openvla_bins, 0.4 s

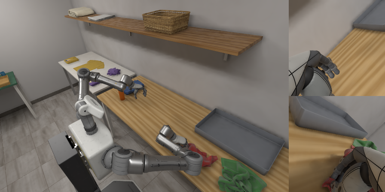R 305 416 1284, 18 81 56, 96 -3 -26, 1, tips 18 46 130, 24 63 134, 6 64 133, -11 65 131. L -35 4 1463, 10 81 58, -90 32 -30, 69, tips 12 -8 134, 25 -93 135, 7 -93 135, -12 -94 131. Base. Camera 1131, -9 -81 -58

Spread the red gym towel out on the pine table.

130 128 127 127 130 125 0 130 138 123 127 121 125 128 123 127 128 127 128 128 128 128 128 128 128 171 128 128 128 128 128 128 128 128 128 128 128 128 128 128 128
